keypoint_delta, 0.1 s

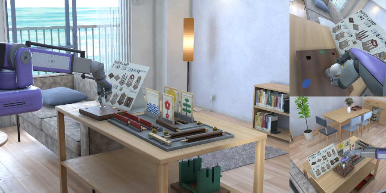R -245 529 2402, 1 100 -2, 26 2 97, 41, tips 15 20 122, 24 76 123, 6 76 123, -9 32 79, -18 32 71. Base. Camera 1399, 0 21 98, 100 1 0

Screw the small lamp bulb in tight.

R501498499529501509470499501t500500500i500500500m500501500r500500500l501500500 B500500500
